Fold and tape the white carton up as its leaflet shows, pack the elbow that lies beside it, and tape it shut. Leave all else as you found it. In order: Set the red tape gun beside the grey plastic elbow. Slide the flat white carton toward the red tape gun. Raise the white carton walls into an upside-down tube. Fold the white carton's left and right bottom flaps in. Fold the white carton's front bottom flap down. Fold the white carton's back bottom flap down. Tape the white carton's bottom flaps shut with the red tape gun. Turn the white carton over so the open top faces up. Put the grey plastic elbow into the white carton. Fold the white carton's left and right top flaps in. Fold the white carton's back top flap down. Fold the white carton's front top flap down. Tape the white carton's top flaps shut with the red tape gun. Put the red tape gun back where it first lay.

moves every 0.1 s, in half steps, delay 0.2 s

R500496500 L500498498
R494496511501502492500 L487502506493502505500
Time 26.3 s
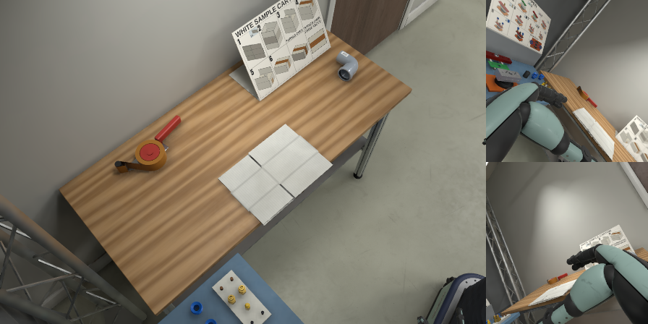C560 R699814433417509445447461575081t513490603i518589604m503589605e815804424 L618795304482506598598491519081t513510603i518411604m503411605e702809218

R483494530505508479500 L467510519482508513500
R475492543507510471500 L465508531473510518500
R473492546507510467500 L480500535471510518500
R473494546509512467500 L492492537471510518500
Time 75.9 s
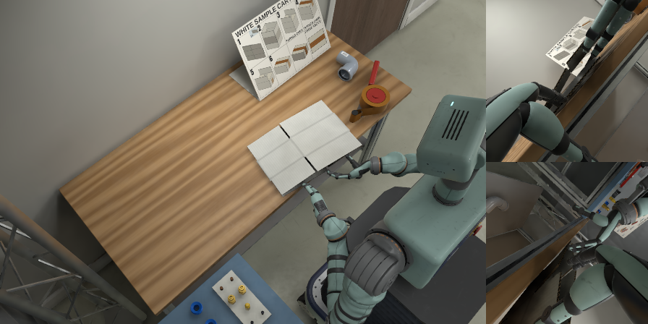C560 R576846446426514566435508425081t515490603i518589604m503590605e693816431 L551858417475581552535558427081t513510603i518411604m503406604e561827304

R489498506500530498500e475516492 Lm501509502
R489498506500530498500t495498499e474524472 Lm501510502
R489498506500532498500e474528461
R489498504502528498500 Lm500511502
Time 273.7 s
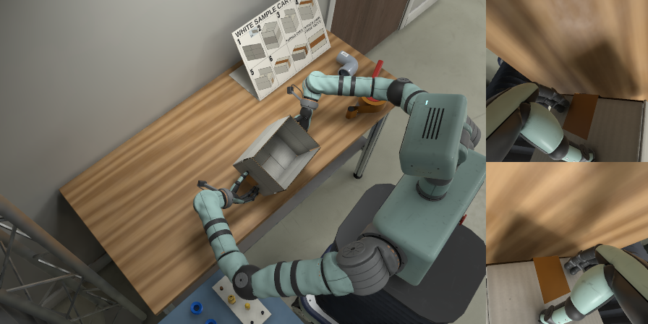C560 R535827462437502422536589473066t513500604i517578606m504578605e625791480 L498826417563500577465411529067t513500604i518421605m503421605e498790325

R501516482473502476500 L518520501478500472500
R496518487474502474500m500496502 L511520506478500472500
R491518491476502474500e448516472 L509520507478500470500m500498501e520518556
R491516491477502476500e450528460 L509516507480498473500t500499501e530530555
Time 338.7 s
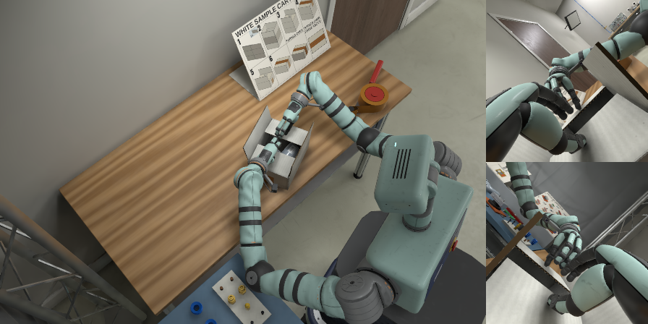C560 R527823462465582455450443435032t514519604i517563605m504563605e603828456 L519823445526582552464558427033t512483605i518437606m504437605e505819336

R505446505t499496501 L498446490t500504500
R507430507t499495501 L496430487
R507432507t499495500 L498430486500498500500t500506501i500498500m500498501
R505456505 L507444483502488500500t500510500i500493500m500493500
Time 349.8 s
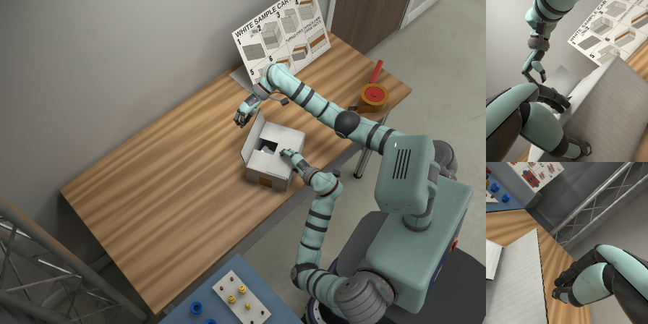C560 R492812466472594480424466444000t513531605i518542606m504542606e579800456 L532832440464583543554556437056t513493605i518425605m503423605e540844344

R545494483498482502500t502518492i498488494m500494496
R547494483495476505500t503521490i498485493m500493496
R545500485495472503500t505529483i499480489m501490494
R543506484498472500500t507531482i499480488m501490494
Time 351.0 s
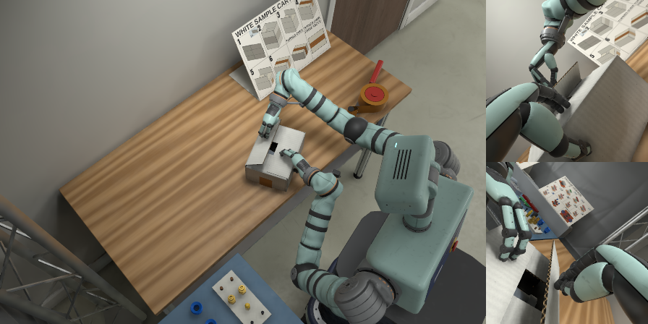C560 R512820459479593469449462423000t511542601i517538604m502540604e589813458 L532832439464583543554556436056t513493605i518425605m503422605e540844343

R502528498t506524485i498482490 Lt500497500i500505500m500504500
R500524498 Li500506500
R500516500
Rt506524485
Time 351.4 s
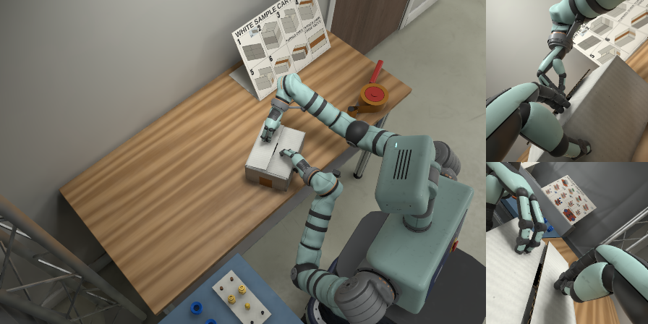C560 R514826459479593469449462423000t511542601i517537604m503541604e591817457 L532832440464583543554556436055t513492605i518425605m503422605e540844343

Rt506521488i498485491m501491495 Lt499500500i500505500m500503500
Li500504500
Rt506523486i498484490m501490495 Lt500501500
Rt505525484i498483489 L500502500500500500500i500503501
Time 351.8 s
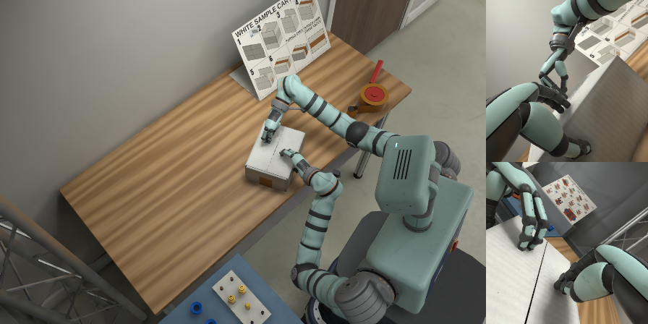C560 R514827459479593469449462423000t511541602i517537604m505541604e591817457 L532832440464583543554556436055t513492605i518425605m503423605e540844344

Ri498483490 L504482499507500505500t500501500
L511460496514500512500m501502500
L526454492520500517500t500498500i500504500m501503500
Rt506522486i498484490 L534456487520500513500t500506500i500495500m500500501
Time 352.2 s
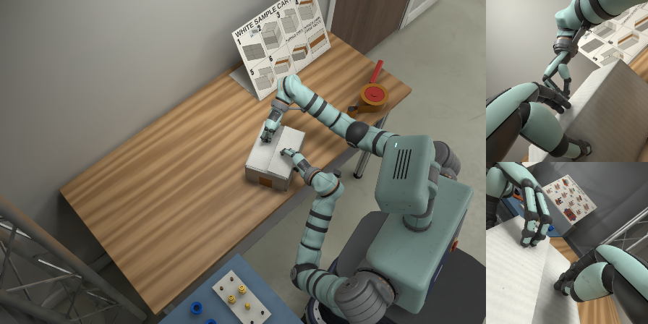C560 R514827459479593469449462423000t510543601i517536603m502540604e591817457 L533829440462580546552560439055t513493605i518427606m503423605e540844343

L520464489515498494500t500510500i500490500m500494501e510500504
L495472495508496475500m500494500e513498510
L484474500505496466500e510494516
L482476499505496466500e501492518
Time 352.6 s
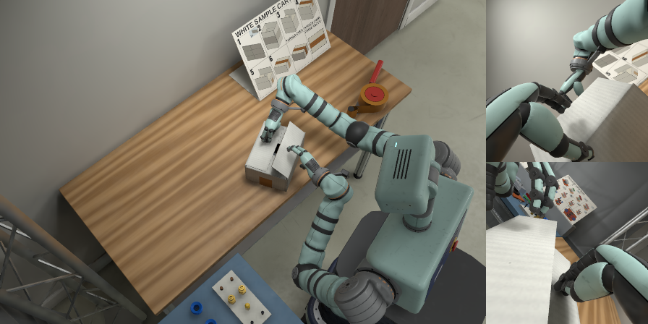C560 R514827459479593469449462422000t510544601i517535602m502540604e591817457 L537821438460573555552568448066t513499605i518421606m504421606e541845343

L482474497505496466500e497490518
L482474497506496464500e495488519
L482476497506496464500e495486519
L482476497505496466500e495486517
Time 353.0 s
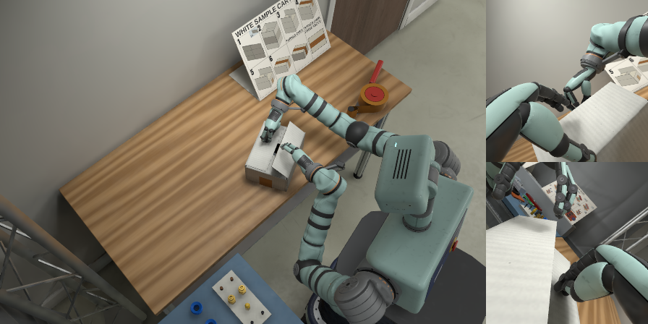C560 R514827459479593469449462423000t511545600i517534602m502540604e591817457 L534816438479579557569553452071t513503605i518419606m504419605e543843347

L482476499505496466500e493484519
L482476499503496466500e493484519
Rt506520487 L482476497503496466500e493484517
L482476497505496466500e490484515
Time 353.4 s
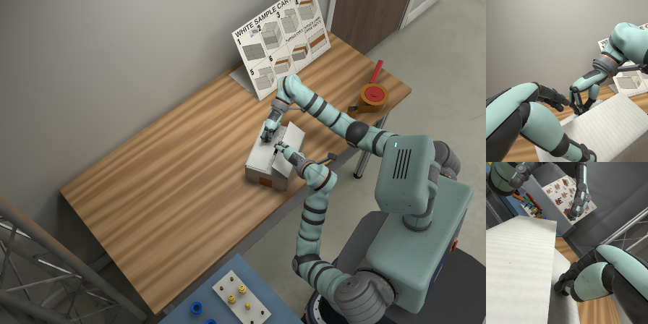C560 R514827459479593469449462423000t511545600i517534602m502540604e591817457 L530811438498580560583535456071t513503605i518419606m504419605e542840351

L482478497505496466500e488484514
L480480499505496468500e484484512
L467494503503498480500e462486494
L455512505e439488474
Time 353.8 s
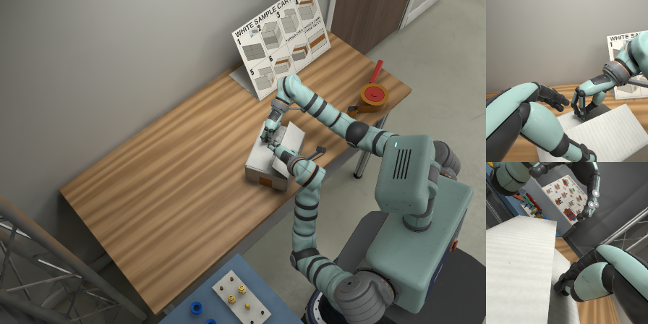C560 R514827459479593469449462422000t511545600i517534602m502540604e591817457 L527806438517576563590513459071t513503605i518419606m504419605e540836355

R498504498 L450520506e433488465
L453524505e437486464
L471536504e446490457
L492550501e457496453
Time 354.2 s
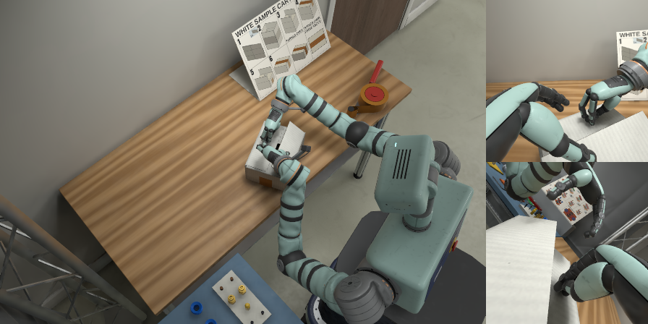C560 R514827459479593469449462423000t511545600i517534602m502539604e591817457 L518809439521574564591509460071t513503605i518419606m504419605e529833351

L500558498e478508458
L500556498e497516469
L500540498e501514480
L500526498t498499500
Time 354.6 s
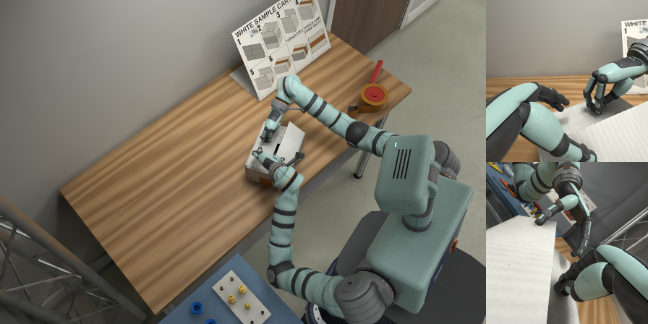C560 R514827459479593469449462423000t511545600i517534602m502539604e591817457 L515821440521574564591509460071t514503605i518419606m504419605e521833342

L500520500500500500500t496499499
L502516500t494500499
L502512500
Lt492500500
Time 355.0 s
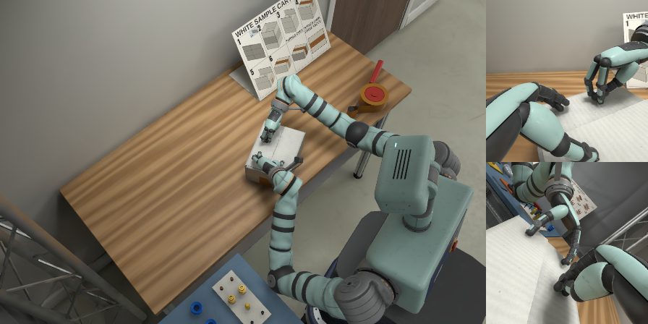C560 R514827459479593469449462422000t511545600i517534602m502539604e591817457 L515826439521574564591508460071t517502604i518419606m504419605e521835339

Lm498501501
Lt491501500
R500498502 Lt490501499m497501501
R507476519 Lt489501499
R516452539 L502508502t488501499
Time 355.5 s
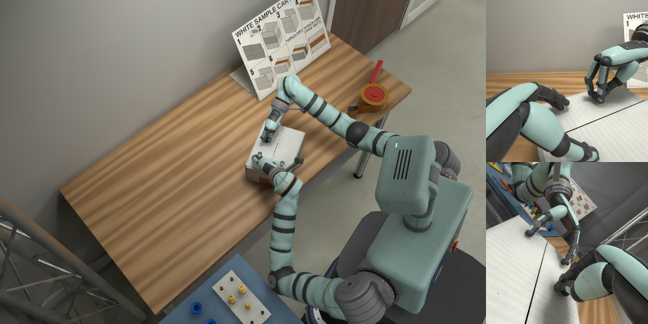C560 R514827459479593469449462422000t511545600i517534602m502539604e591817457 L515826439521574564591509460071t517502605i518419606m505418605e522836338

R525444546 Lt487501499m496501501
R535452548500504498500t506519488i498487492e512468526
R551466552499514496500t504505498i500501500m501501499e532492527 Lt487501498
R565482553497526491500t502474507i502526506m500522503 Lt486501498
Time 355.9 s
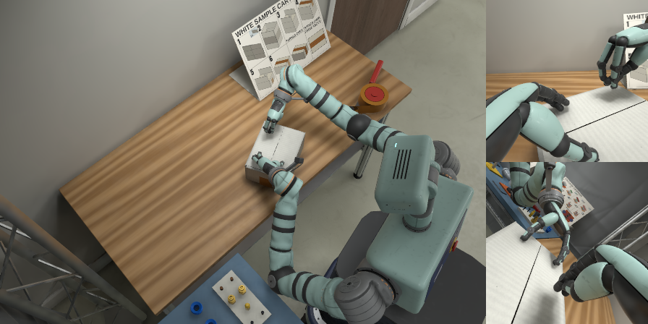C560 R517819466479593469449463423000t511545600i517534602m502539604e592812462 L515826439521574565591509460071t516502605i518419606m504419605e522836339

R575494554496530489500t500454505i503543504m500538502
R582502555496530489500t501455505i501543501m499537501 Lt486501498
R584506556496530487500t502467499i499529498m502521499 Lt485501498
R584506556496532487500m502512498e574512516
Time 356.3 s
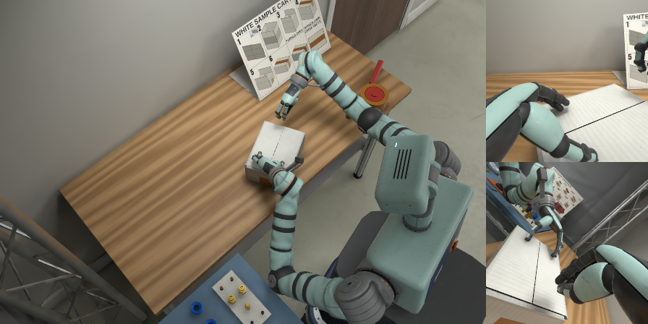C560 R531815478479593471435465433018t511527605i519556608m502559607e604813468 L515826440521573565591509460071t515502605i518419606m503419605e522836339

R584504556494532489500e571510511 Lt485501498
R584504556496530489500e571504511 Lt484501498
R582506555496530487500e569498511 Lm498501502
R582506555496532487500e566494508
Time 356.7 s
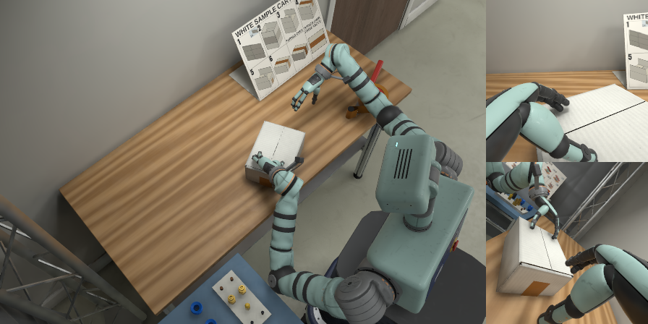C560 R550816491480594473418469453076t513495605i518585606m503583606e622817472 L515826440521573565591509461071t515502604i518419606m503419605e522836339

R582504555496532487500e564492504 Lt484501497
R582504555496530487500e558490503
R584506556496530487500e554488502 Lt484501497
R584506558498530488500 Lm498501500
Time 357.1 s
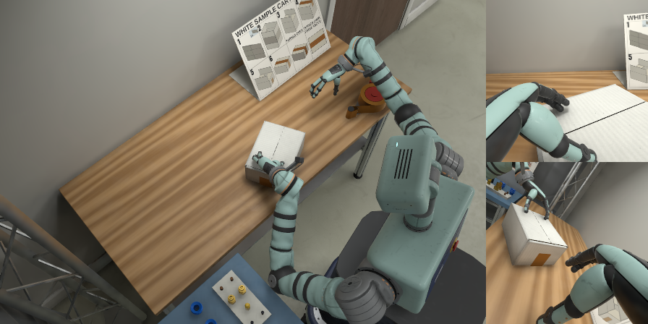C560 R569818504482595474406475475078t513494604i518585606m503584605e638816474 L515826440521573565592509461071t514502605i518419606m503419606e522836339

R582504557498532488500
R582504555496532489500 Lt484500498
R584504556498532490500e535484499
R584504556498532488500e528482500
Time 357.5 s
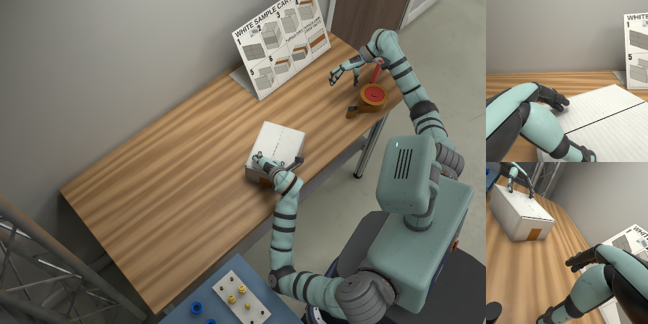C560 R588819517484596476401483499078t513494604i518585606m503584605e650813474 L515826440521573565592509461072t513503604i518419606m503419606e522836339

R582506555496530485500e524476502
R584506556496532487500e519472505
R584504556498532488500e516472504
R577502552500528488500
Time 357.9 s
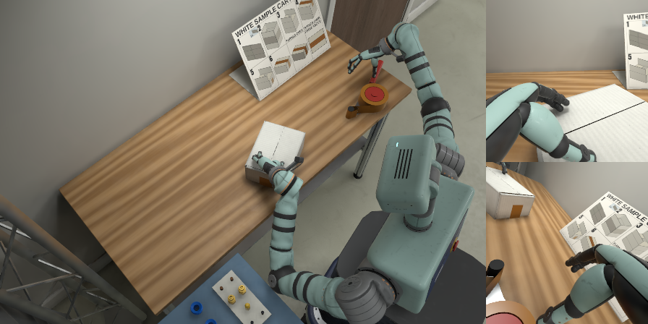C560 R607821530486596476403492523078t513494604i518585606m503584605e658808474 L515826440521573564591508460071t513502604i518419606m503419605e522836339

R546502531499518492500
Lm499502500
R500498500
R498498498 Lt484501497
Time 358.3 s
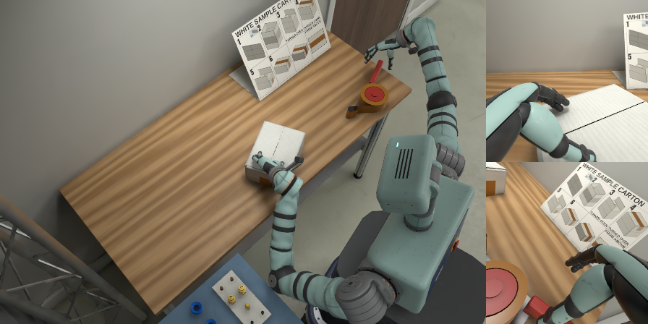C560 R622822540488596476409499542078t513494604i518585606m503584605e660803475 L515826440521573564591508460071t513502605i518419606m503418605e522836339

hold
hold
R496496497 Lt483500498
hold
R496498499
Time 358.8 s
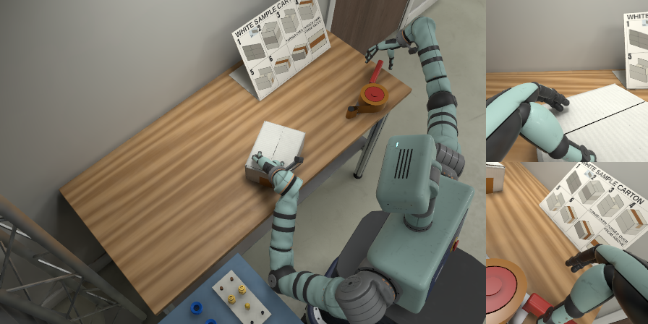C560 R622822541489597477409500542078t513494604i518585606m503584605e660803475 L515826440522573564591508460072t513503604i518419606m503419605e522836339

hold
Lt495498500m500502501
Lt499493501i499504501m500503501
Lt499488501i499507501m500505500
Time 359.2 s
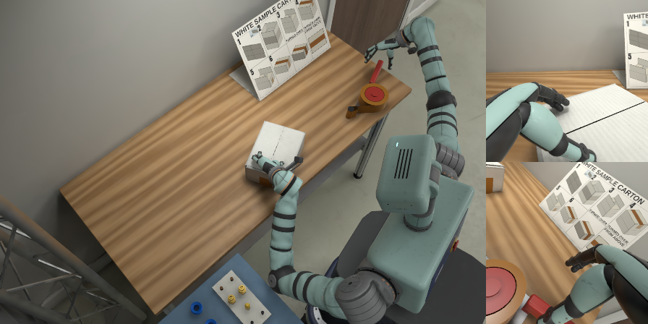C560 R622822541489597477409500542078t513494604i518585606m503584605e660802475 L515826440522573564591508460071t513502605i518419606m503419605e522835339

Rt500499500i500501500m500501500 Lt498487501
Rt500497499i500503499m500503500 Li500504500
Rt500496499i500504499m500504500
Rm500504500 Lt496491500i500501500
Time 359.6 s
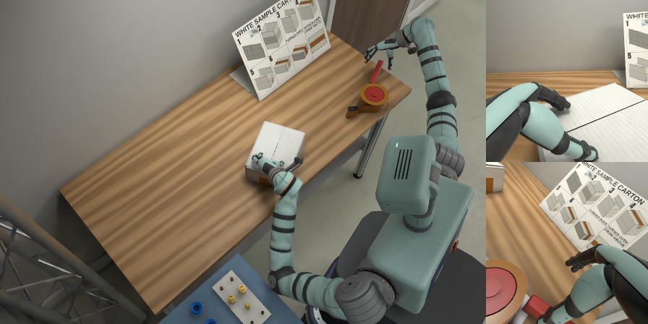C560 R622822541489597477409500542079t513494604i518585606m503584605e660803475 L515826439522574564591508460065t517499606i517425607m505418605e521836338

hold
Rt500499500
Li500502500
hold
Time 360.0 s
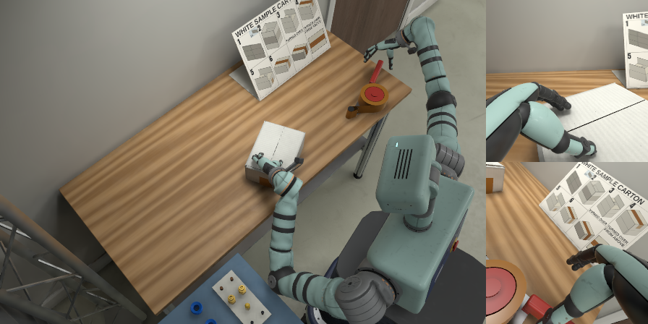C560 R622822541489597477409500542081t513490603i518589604m503589605e660802475 L515826439521574564591509460059t518494606i517426607m505419604e521836338

R500516498t500505501i500492501m500495500 Lt495498500i500499500m498504501
R502552498t500511501i500486501m500489500 Lt495501500i500496500m498503501
R502576498t500513501i500487500m500488500 Lt495503499i500495499
R502582498i500495500m500488500 Lt495504499i500496499m498502501
R502574498500502498500t500507500i500496500m500495500 Lt495505499i500497499m498501500
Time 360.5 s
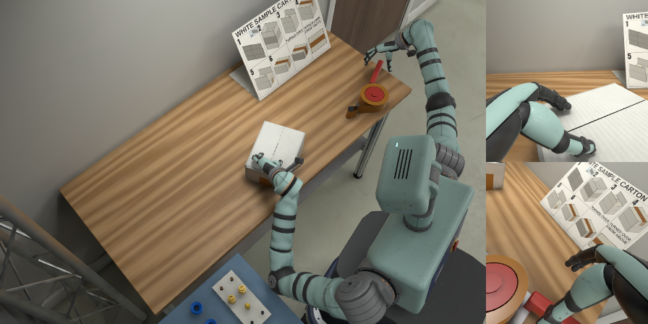C560 R622828541489597477409500542077t513493604i518581606m503584605e660805475 L515826439521574564591509460059t518494606i517426607m505419605e522836338

R500556498m500495500
R498534498t500502498 Lt495505500i500498500m498500501
R498514498t500501500i500495500m500496500
Rt500501500i500499500m500499500 Lt495506499
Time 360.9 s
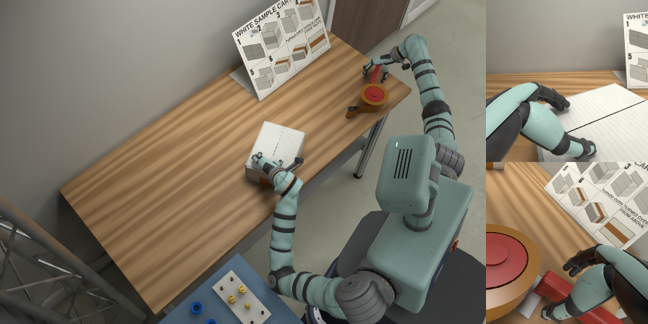C560 R623844541489597476410500543056t513505605i518573605m503574605e658812472 L515826440521574564591509460062t518495605i517422606m505419604e522836338

R500496498t500501500
Rt500504500i500495500m500495500
Rt500505500i500495500 Li500499500
Ri500495500m500495500
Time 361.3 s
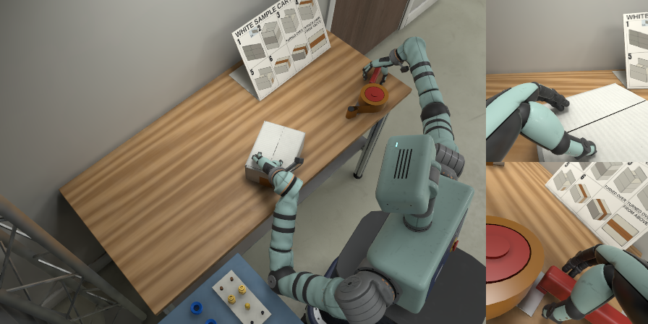C560 R622846541489597477410500543052t513506605i518571605m504571605e658813472 L515826440521574564591509460063t518496605i517420606m505420605e522836338

Rt500504500i500495500m500495500
Rt500504500i500495500m500495500
Rt500504500i500495500m500495500
Rt500504500i500495500m500495500 Lt495505500
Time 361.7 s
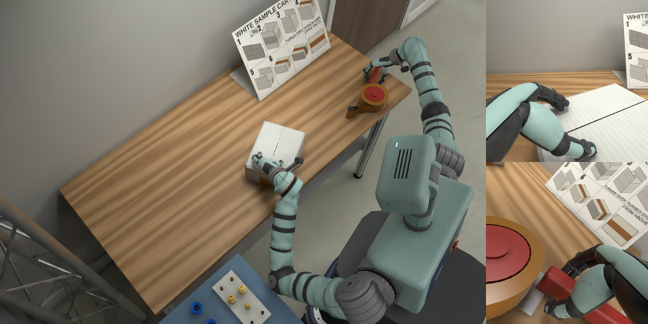C560 R622846541489597477410500543041t513511605i518564605m504565605e658813472 L515826440520574564591509460064t518496605i517419606m505420605e522836338

Rt500505500i500495500m500495500
Rt500505500i500495500m500495500
Rt500505500i500494500m500495500
Rt500505500i500494500m500494500
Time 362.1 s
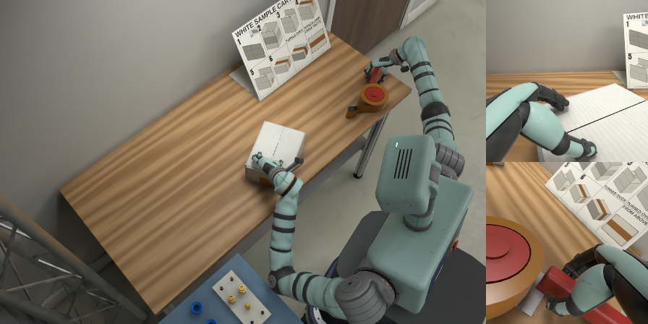C560 R622846541489597477410500543030t513516605i518558605m504558605e658813472 L515826440521574564591509460064t518496605i517419606m505420605e522836338

Rt500505500i500500499m500494500
Rt500505500i500502500m500494500
Rt500506499i499494499m500498499
Rt501516495i499487497m500495497
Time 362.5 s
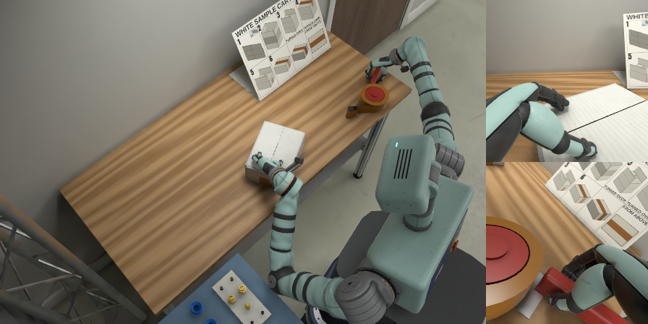C560 R622846541489597477410500543020t513521605i518553606m504553606e658813472 L515826440521574564591509460064t518496606i517419606m505420605e521836338

Rt502525490i499482493m500491495
Rt502527489i499482493m500490495
Rt502527489i499481492m501489495
hold
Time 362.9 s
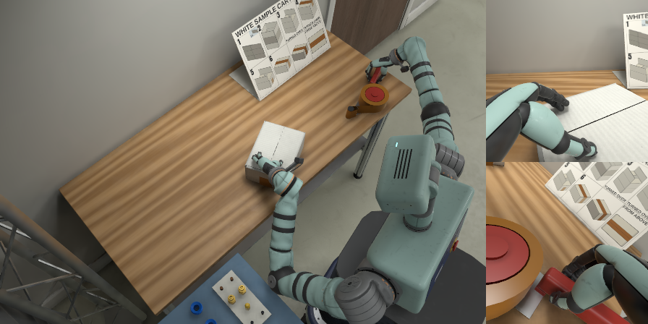C560 R622846541489597477410500543016t513523604i517552605m503552605e658813472 L515826440521574564591509460064t518496606i517419606m505420605e521836338

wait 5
R502496498
hold
hold
hold
R497480495509500495500
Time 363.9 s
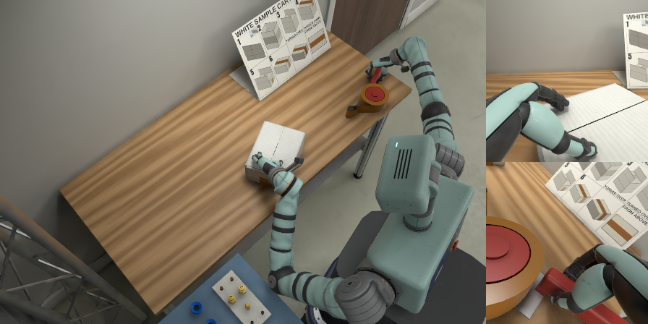C560 R623846541489597477410500543016t513523604i515551605m504552605e658813472 L515826440521574564591509460064t518496606i517419606m505420605e521836338

R496464489517500493500
R494458487522500491500
R492458487522498491500
R477460492520486491500e498502500
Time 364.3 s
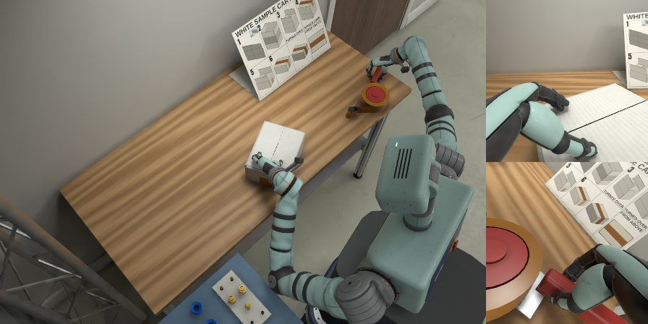C560 R622842540493599485410500543016t512522604i515551605m504551605e661815470 L515826440521574564591509460064t518497606i517419606m505420605e521836338

R460462498519476493500e478496513
R452460499521472493500i502483493m500491496e473490516
R454460499521470493500
R456460499521470493500
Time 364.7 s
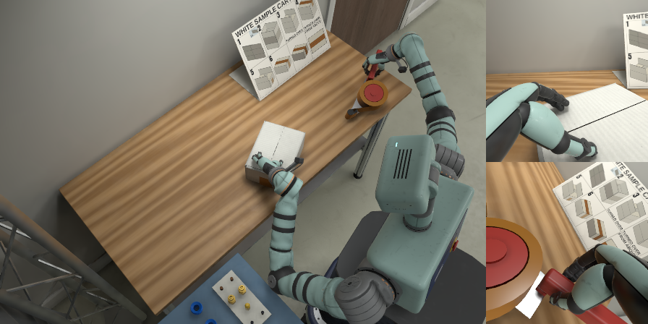C560 R616834539499600501405499532016t512522605i516551605m504551605e662815469 L515826440521574564591509460065t518497606i517419606m505420605e521836338

R456462497521472493500i497485494
R461466490521472497500
R467470481520472501500
R469474477518472501500
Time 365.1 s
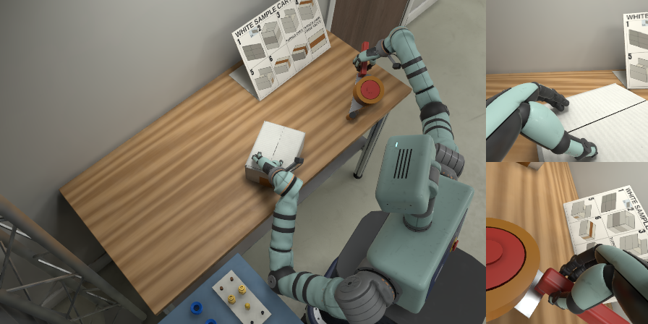C560 R606826540501598518400499510017t513522605i520550605m504551605e657813472 L515826440521574564591509460065t518497606i517419606m505420605e521836338

R469474479518472501500
R469474479518472501500
R469474479518474501500
R469472479520474503500
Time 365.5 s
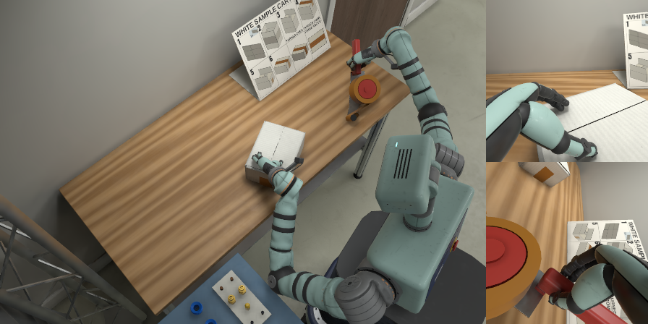C560 R599821536494594532401498488017t513522605i519550605m504551605e656814472 L515826440521574564591509460065t518497606i517419606m505420605e521836338

R471474477520472503500e482510501
R480478475517472505500
R486480472515470506500
R490482470515470508500
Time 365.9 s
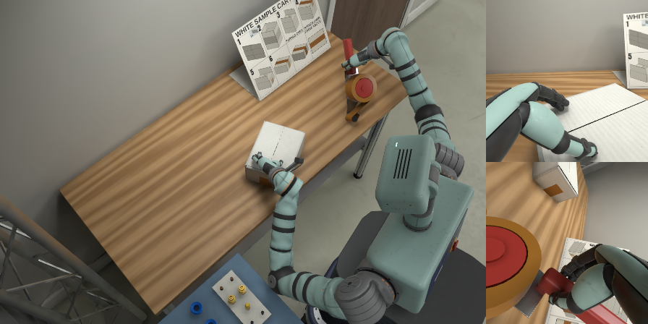C560 R593816531484588544406499467017t513522605i519551605m504551605e653815472 L515826440521574564591509460065t518497606i517419606m505420605e521836338

R491482468515470508500t502529489i498484494m499492497
R488482470515470508500
R488482470515470508500
R490482470517470509500
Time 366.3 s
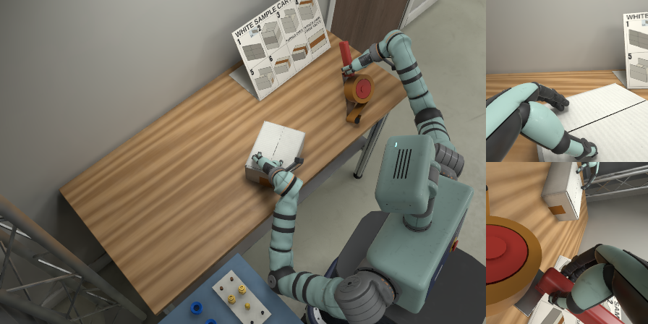C560 R590812525468581548416498446017t514522605i519551605m503551605e654818471 L515826440521574564591509460065t518497606i517419606m505420605e521836338

R492484470517472511500
R502486474514474512500i498482493e495516491
R512488476512474514500
R518490476510474516500
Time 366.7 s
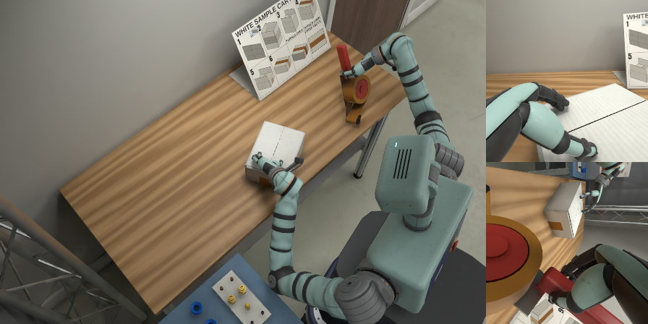C560 R587809519451572549430500429016t514522605i519551606m503551605e654820470 L515826440521574564591509460065t518497606i517419606m505420605e521836338

R518492476512474516500
R518492476512474516500
R518492476512474516500
R518492478512476516500
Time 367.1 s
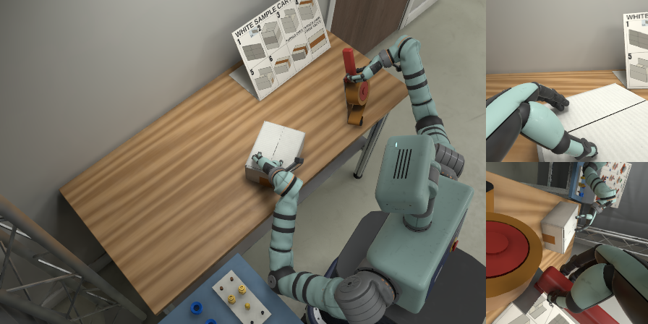C560 R591807514433560543445498416016t516522605i521551606m503550605e655824467 L515826440521574564591509460065t518497606i517419606m505420605e521836338

R518488478512476516500
R523476481512482516500t498529488m501494497
R528462486509490518500
R532454487507492519500
